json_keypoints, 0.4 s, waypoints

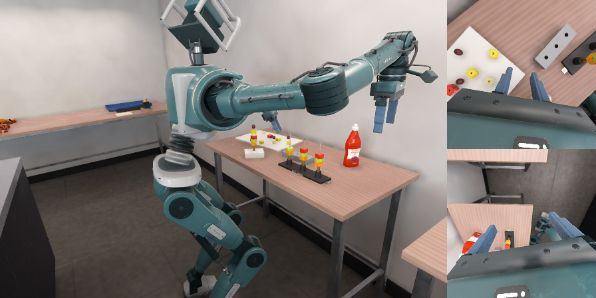R 468 -409 306, 0 0 -100, -87 -50 0, 110. L 478 245 118, 36 -28 -89, -61 -79 0, 38. Base. Camera -161 -979 518, 24 91 -34, 96 -28 -6
{"right": {"points": [467.9, -409.0, 426.3, 524.2, -376.2, 306.4, 411.4, -440.8, 306.3]}, "left": {"points": [435.5, 278.6, 225.4, 461.0, 222.4, 118.5, 495.9, 268.2, 118.3]}, "base": [0.0, 0.0, 0.000]}

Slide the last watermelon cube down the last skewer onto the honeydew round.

{"right": {"points": [467.9, -408.9, 426.3, 524.2, -376.1, 306.4, 411.4, -440.8, 306.3]}, "left": {"points": [489.7, 441.8, 181.2, 488.3, 382.8, 72.8, 539.4, 409.4, 73.0]}, "base": [-0.1, 0.1, 0.000]}
